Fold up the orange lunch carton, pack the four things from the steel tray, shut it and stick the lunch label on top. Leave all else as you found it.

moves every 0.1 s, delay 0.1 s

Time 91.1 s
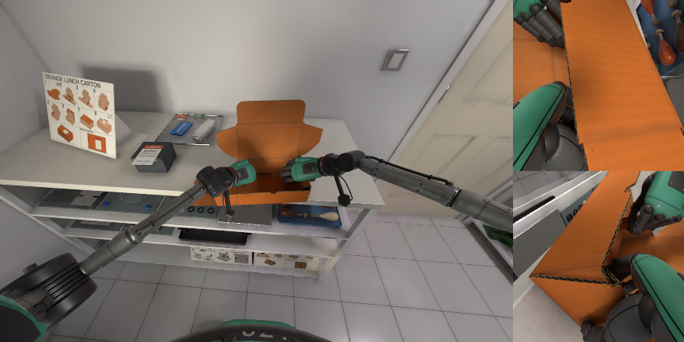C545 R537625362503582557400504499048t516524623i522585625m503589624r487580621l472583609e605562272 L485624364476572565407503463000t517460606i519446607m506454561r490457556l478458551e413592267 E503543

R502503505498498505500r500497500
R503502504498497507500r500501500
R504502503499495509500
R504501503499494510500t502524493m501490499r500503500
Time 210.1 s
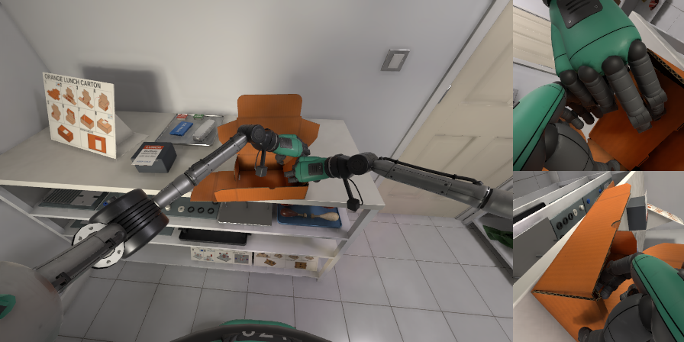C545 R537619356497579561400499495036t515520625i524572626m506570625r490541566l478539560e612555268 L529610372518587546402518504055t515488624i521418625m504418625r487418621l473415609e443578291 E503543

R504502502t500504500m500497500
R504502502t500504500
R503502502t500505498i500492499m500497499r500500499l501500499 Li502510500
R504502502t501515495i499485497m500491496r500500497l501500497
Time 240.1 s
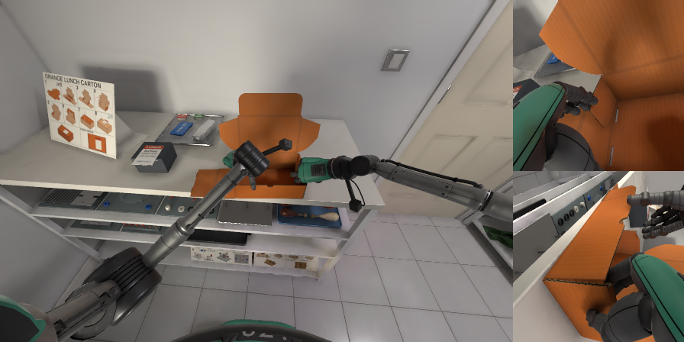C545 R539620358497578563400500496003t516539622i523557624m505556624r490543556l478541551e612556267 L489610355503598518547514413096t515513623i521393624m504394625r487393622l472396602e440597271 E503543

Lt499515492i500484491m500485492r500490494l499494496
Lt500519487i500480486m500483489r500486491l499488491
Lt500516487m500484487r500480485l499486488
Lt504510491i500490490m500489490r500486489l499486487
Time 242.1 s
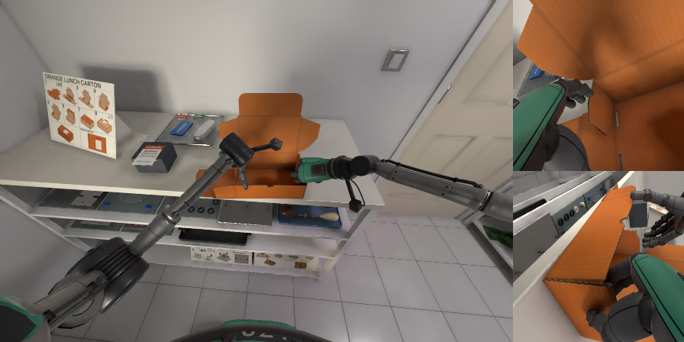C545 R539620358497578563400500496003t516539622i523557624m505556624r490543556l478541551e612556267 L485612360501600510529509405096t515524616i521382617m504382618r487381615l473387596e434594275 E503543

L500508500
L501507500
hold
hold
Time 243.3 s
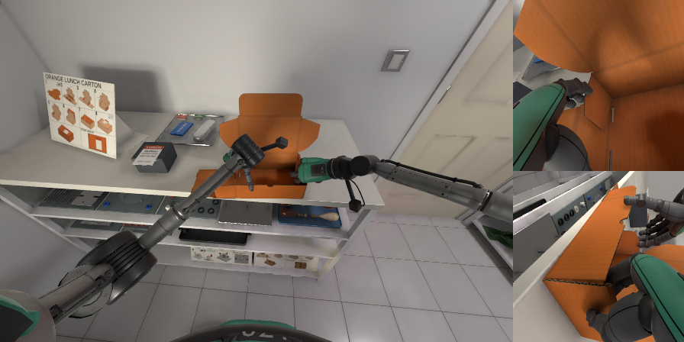C545 R539620358497578563400500496003t516539622i523557624m505556624r490543556l478541551e612556268 L488614360501600508543506410096t512524616i523378615m504380618r487381615l473387596e437592278 E503543

L506506501496490499500i498507503
Rt508527487 L506506501496490499500t506500500i497509504m501503501
Li496510504m501504501
Lt507500500i496511505
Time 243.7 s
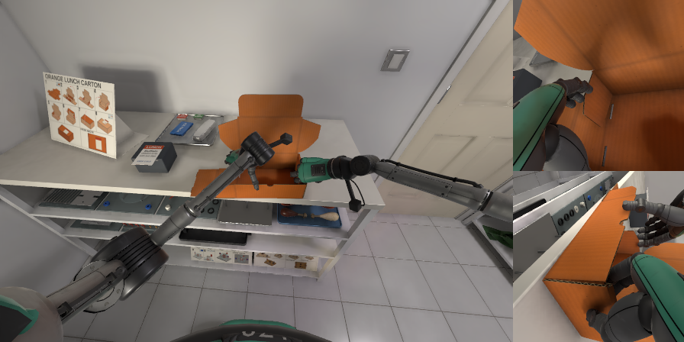C545 R539620358497578563400500496003t515539622i523557624m505556624r490543556l478541551e612556268 L490614360501600506554505416096t512524616i524378615m503380617r487381615l473387596e442591279 E503543

L500506502497498499500i496511505
Lt507500500i496511505m502503501
L500506501i495512505m502502501
hold
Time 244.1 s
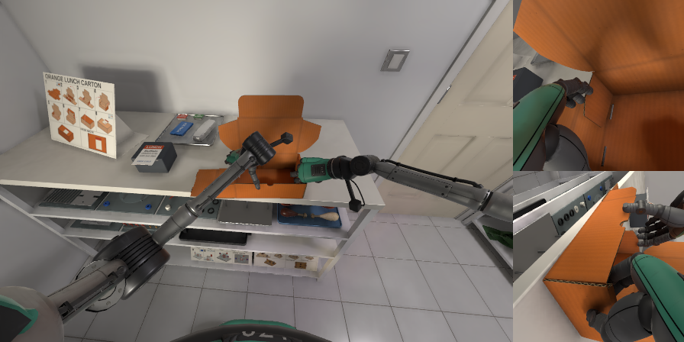C545 R539620358497578563400500496003t515539622i523557624m505556624r490543556l478541551e612556268 L490614360501600507554505416096t515525616i523380616m503383618r487381615l473387596e443591280 E503543

Li495512505m502501501l499497498
Lt505499500i496511504
Li496511504
Lm503499500
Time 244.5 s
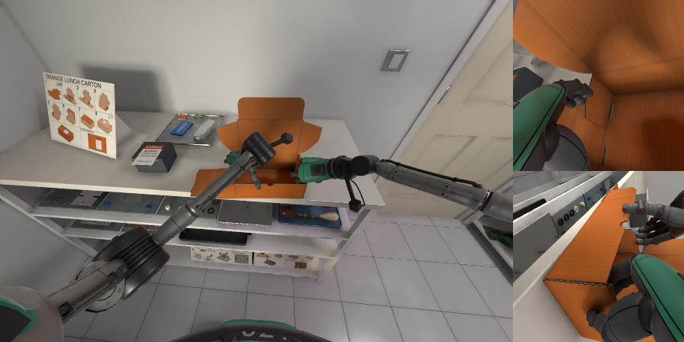C545 R539620358497578563400500496003t515539622i523557624m505556624r490543556l478541551e612556268 L490614360501600507555505416096t516524616i521383617m503384619r487381615l472385594e443591280 E503543

L500506502t504500500
Lm503498500
R501510500t508524489m500486493 Lt503501500m503498499
R501511500t508522491i498490497m500488494
R501513500t508520492i498491497m500489495
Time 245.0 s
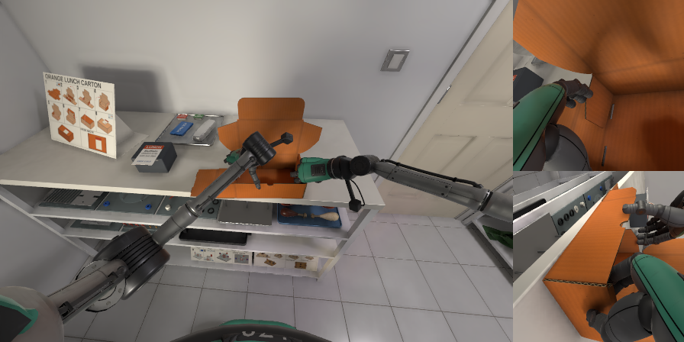C545 R539620358497578563400500496003t515538622i523557624m506556624r490543556l478541551e612556268 L490614360501600507555505416096t516524616i520383617m505381618r487381615l472384594e443591280 E503543

R501515500t508518492i498492497m499490495 Li498509503m501500500
R502516500t502517493i499493497m499492496 Lt503500500
R502517500t502516494m499492497 Lm500501501
R502517500 Lt502500500i499508504
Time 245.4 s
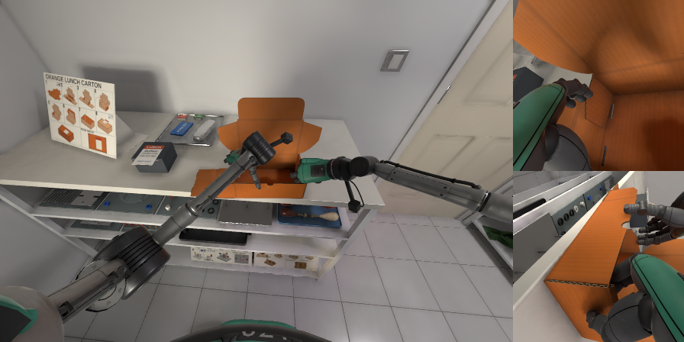C545 R539621358497578563400499496004t514538622i522557624m506556623r490543556l478541551e612557268 L490614360501600507555505416096t516524616i520383617m505381618r487381615l472384594e443591280 E503543

Rt504515495i500494498
Rm500493497 Lm499501500
Li499508503
R502514500t504515495 Lt501500500i500507503
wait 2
Rt504513496m500494498 Lm500502501
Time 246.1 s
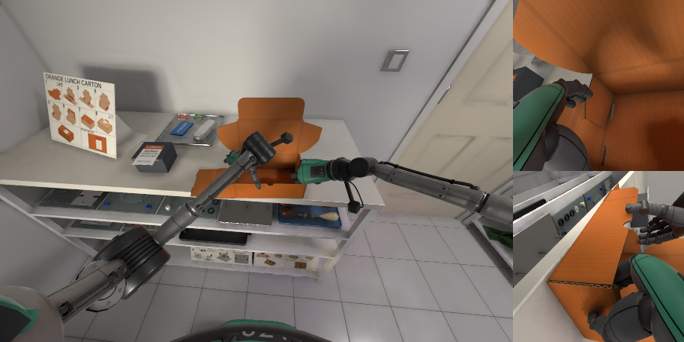C545 R539622358497578562400499496004t513537623i523557624m506556624r490543556l478541551e612557268 L490614360501600506555505417096t516524616i520383617m504381618r487381615l472384594e443591280 E503543

Rt504511496i500496498m500495498 Li501507503
R502514500t504510497i500497499
R502515500t504509497m499496498
R502515500t503508498m499496499 Li501506502
R502515500i500497499 Lm500501500
Ri500498499
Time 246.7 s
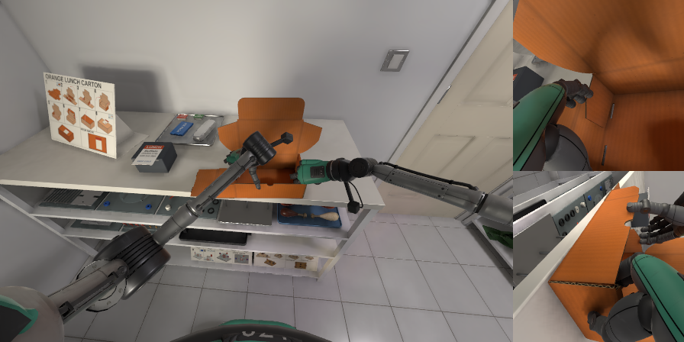C545 R539622358497578562400499496005t513537623i523557624m506556624r490543556l478541551e611558268 L490614360501600506555505417096t515525616i521383617m504382618r487381615l472384594e443591280 E503543

Rt503507498m500496499 Lt502499500
hold
Ri500498500
hold
Lt503500500
R502511500500499498500
R502507500496500498500
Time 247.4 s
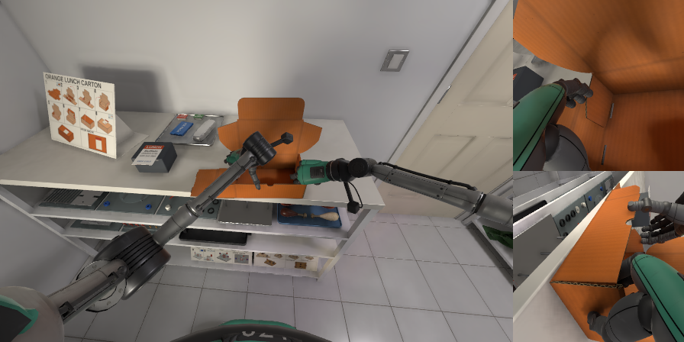C545 R539623358497579561400498496005t513537623i523557625m506557624r490543556l478541551e611558268 L490614360501600506555505417096t514524616i521382617m504382618r487381615l472384594e443591280 E503543

R501503501492502498500t503509498i500496499m500495498 Lt504499500m499500499
R501500501490503499500
R501497502490503499500e496491509 Li501505503m500499500
R501497503489502499500
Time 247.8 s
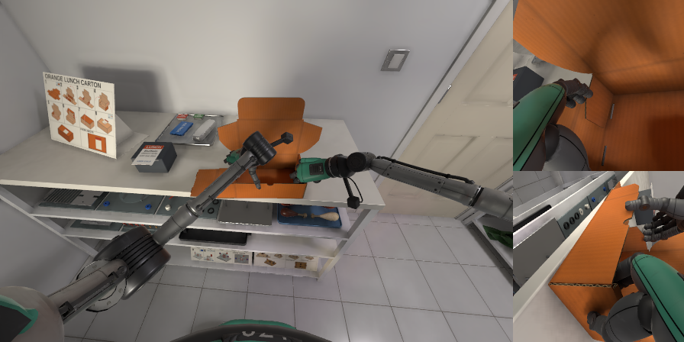C545 R539622357499586552400499499005t513537623i524558625m506557625r490543556l478541551e609555271 L490614360501600507555505417096t516524616i520383617m503382617r487381615l472384594e443591279 E503543

R501498504487501500500i499495498m500494498 Lt502501500
R501499504486500500500 Lt502501500
R501500505488500500500 Li502505503
R501502504492500500500 Lt501500501
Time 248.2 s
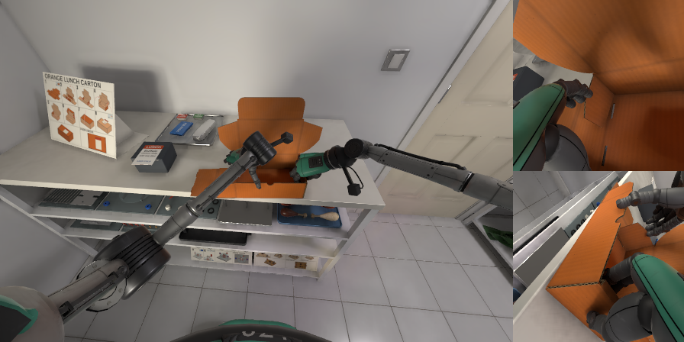C545 R539622358500594535400500500005t514537623i523557625m506557625r490543556l478541551e605555276 L490614360501600507556505417096t517524616i520383617m503381618r487381615l472384594e443591279 E503543

R500505502 Lt500500501i503505503m501501501
R500507501
R501508500 Lt499500500i503505502
R501508501 Lm501501500
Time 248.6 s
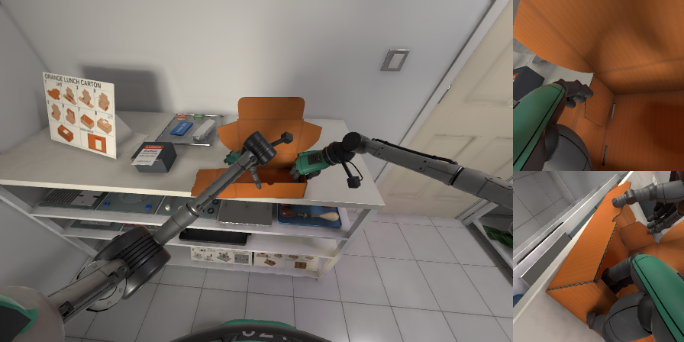C545 R539622359500595531400500500005t513537623i523557624m506557625r490543556l478541551e604555277 L490614360501600507556505417096t517525617i521382618m504381618r487381615l472384594e443591280 E503543

R501508501 Lt498500500
hold
Li502505502m500501500
hold
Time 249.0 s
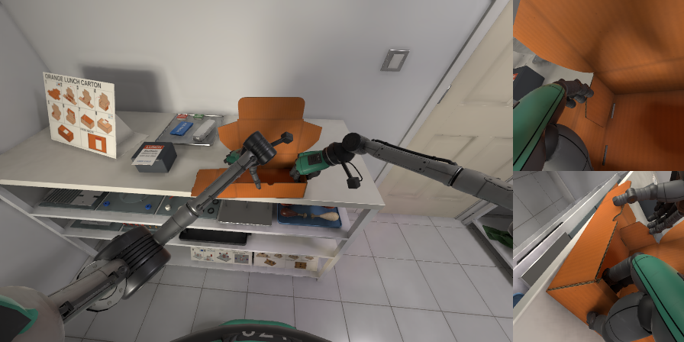C545 R539622359500595531400500500005t513537623i523557624m506556625r490543556l478541551e604555277 L490614360501600507556505417096t515525616i522383617m505382618r487381615l472384594e444591280 E503543

hold
R501509501 Li501505502m499500500
R501510501
R501512501 Lt499499500
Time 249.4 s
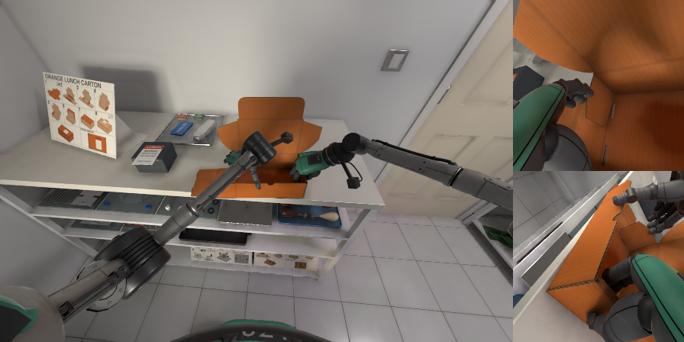C545 R539623359500595532400500500005t513537623i523556624m506556625r490543556l478541551e604556278 L490614360501600507556505417096t515525616i522383617m504382618r487381615l472384594e444591280 E503543

R501513501 Li501505502
R501514500
R501515500 Lt501500499i500505502
R501515500
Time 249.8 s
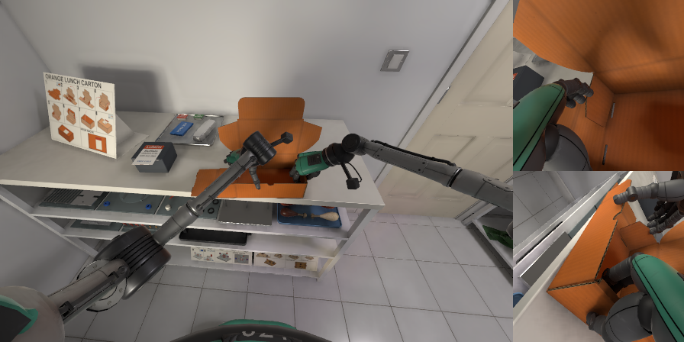C545 R539623359500595532400500500005t513536624i523556624m506556624r490544555l478541551e604556278 L490614360501600506556505417096t514524616i522382616m504382618r487381615l472384594e444591280 E503543

hold
hold
Lt502500500
R502514500 Lt503500500
L500506503497498499500
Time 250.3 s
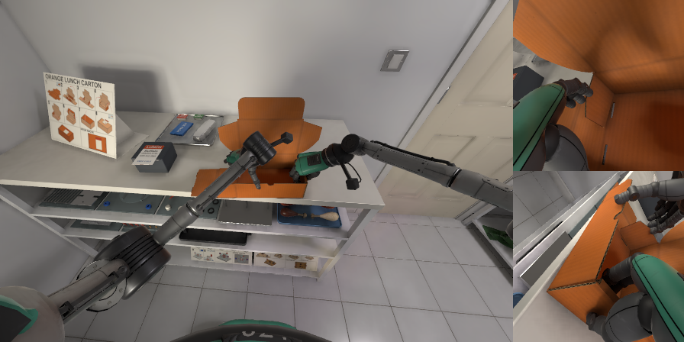C545 R539623359500595532400500500005t513536624i523556624m506556624r490544555l478541551e604556278 L490614360501600506555504417096t515524615i522382616m503382618r487381615l472384594e444591280 E503543

L501506503497497499500i500506503
R502515500 L502506504497497499500t502500500m501500500
R502517500 L502506504497498499500t503500501m501500500
R502518501
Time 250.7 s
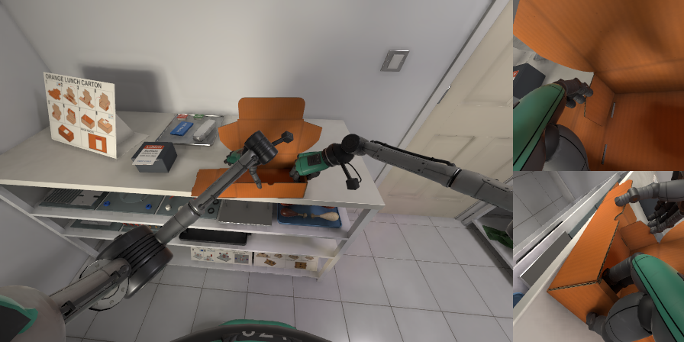C545 R539623359500595532400500500005t513536624i523556624m506556624r490544555l478541551e604556278 L490614360501600506558504419096t516524615i522382616m503382618r487381615l472384594e445591280 E503543

R502519500 L500506503497499499500t502499501i499506503
R502520500 Lt501499500
Lt500499500
R503520500
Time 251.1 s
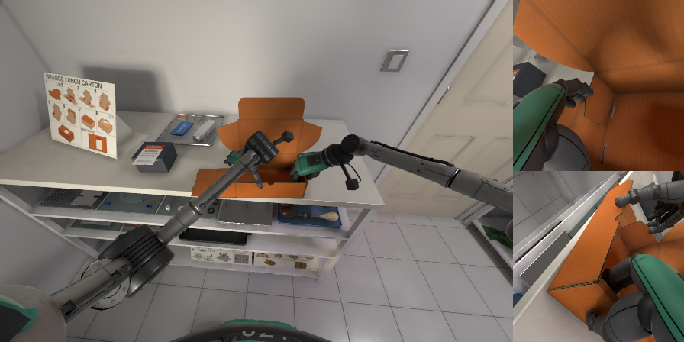C545 R539623360500594533400500500005t514535624i523555624m506555624r490544554l478541551e604556278 L490614360501600506559504419096t516524616i522381617m504381618r487381615l472384594e445591281 E503543

hold
Li499507503
Lt500499501
Li498507504
hold
Rt503517494i499496499m499494497 Li498508503
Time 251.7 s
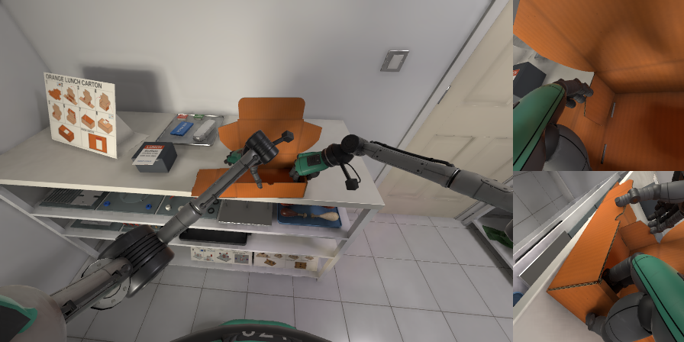C545 R539623360500594533400500500005t514535624i523555624m506555624r490544554l478541551e603556278 L490614360501600506559504419096t515525616i522382617m504381618r487381615l472384594e445591281 E503543

R504520500t504527488i498490496m499489494r500499502l500500501
Rt505531485i498488495m499487493
R505520500t505531485m499487493 Lm501501501
hold
Rr500500501
Rl500500499
hold
Lt500498500m501501500
hold
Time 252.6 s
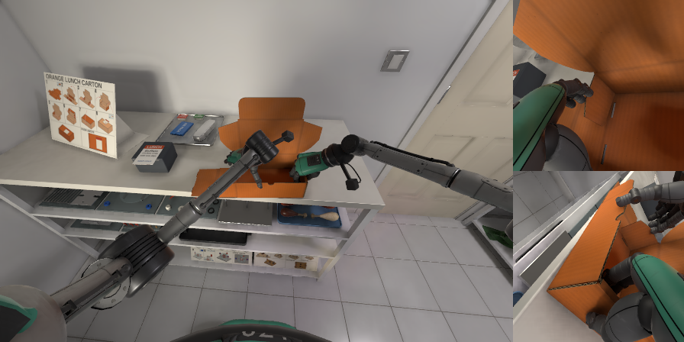C545 R539623360500594533400500500003t514536623i523554624m506554624r490544554l477541551e604556278 L491614360501600506559504419096t515524616i522382617m504382618r487381615l472384594e446591281 E503543

hold
Li497508503
hold
R505519500t503518494i499494498m500493497
R504518500t500502500i500499500m500499500r500500501 Lt500500501
R503517500t500499500i500501500m500501500r500500501
R503516500t500499500i500502500m500502500r500500501
R503515500t500499499i500502500m500502500r500500501
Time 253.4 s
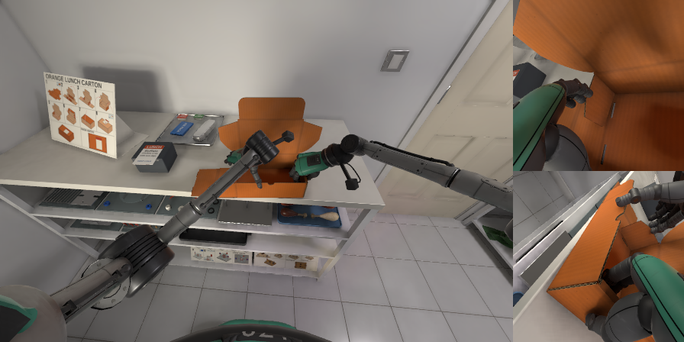C545 R539624359500594533400500500007t514533624i523555624m506555624r490543554l477541550e603556278 L491614360501600506559504419096t515524616i520383617m504382618r487381615l472384594e446591281 E503543

R502514500t500499499i500503500m500503500 Lt501499500m501500500
R502513500t501493500i500509501m500509501r500498503l500500502
Rt501487500i500514501m500514501r500498508l501499503 Li499507504
R502511499m500512501r500498509l501498506
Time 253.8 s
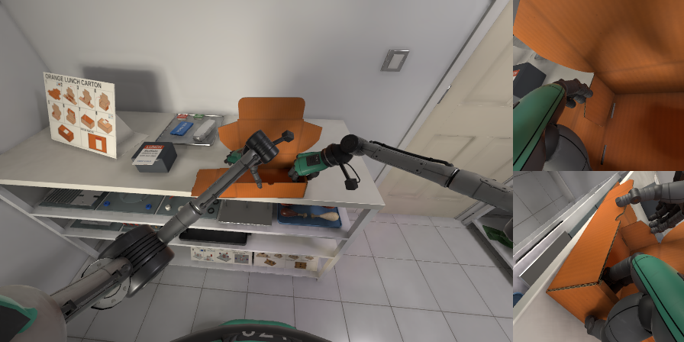C545 R539624359500595533400500500018t514529624i523562625m506562624r490543553l477541551e603556278 L491614360501600506559504419096t515524616i520383617m504382618r487381615l472384594e445591281 E503543

R502508500t501495500i500507500r500498515l501499503
R501506500i500503500m500503500r500499514l501498503 Lt501500500
R500504501r500500513l501499503 Li500507503
R499500501r500502512 Li500507502
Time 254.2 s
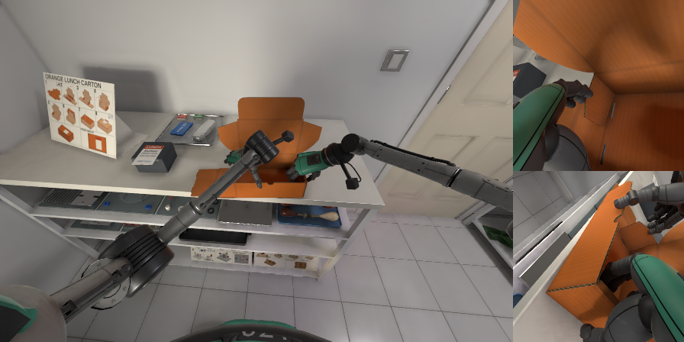C545 R539622359500595532400500500036t515521624i524571625m506572625r490539562l478539555e604556278 L490614360501600506559505419096t515524616i520382618m504382618r487381615l472384594e445591281 E503543

R498494502r500502510e500493502 Lt502500500
R498491502l500500502
R499494502r499502503 Li501506502
Rr500500497 Lt501500500
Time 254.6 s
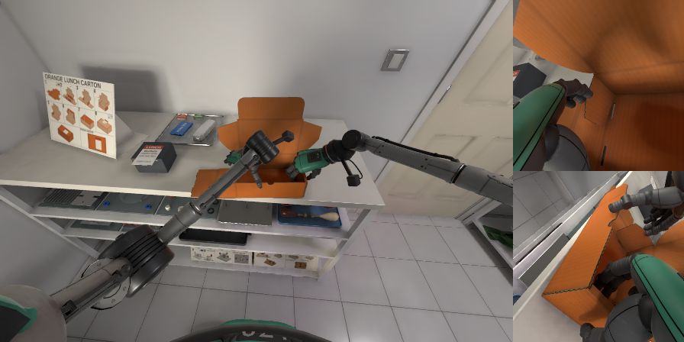C545 R539619358500595531400500500036t515521624i523572625m506572625r490541574l479539559e604554277 L490614360501600506559505419096t516524616i520383617m504382618r487381615l472384594e445591280 E503543

Rr500499494
Rr500499494
Rr500499496 Li501505503
Rr500500498 L497506500497504499500
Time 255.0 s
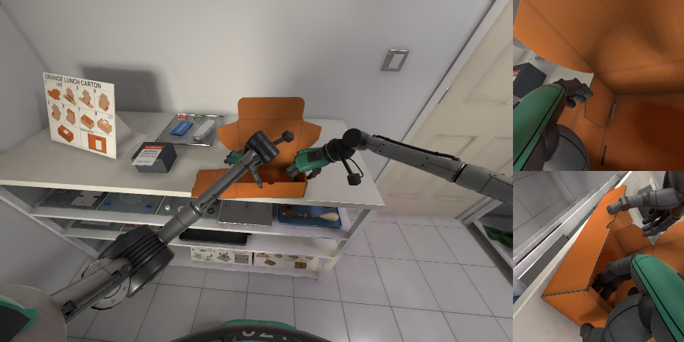C545 R539619358500595531400500500036t515521624i523572625m506572625r490541568l478539560e604554277 L490614360501600506559505419096t516524616i520383617m504382618r487381615l472384594e445591280 E503543

Rr500500498 L494505498498509500500i502505503
Rr500500499 L492504497499513500500t499500500
L492503497499515500500i502504502
R498487503499501500500 L492502497500515500500m499500500
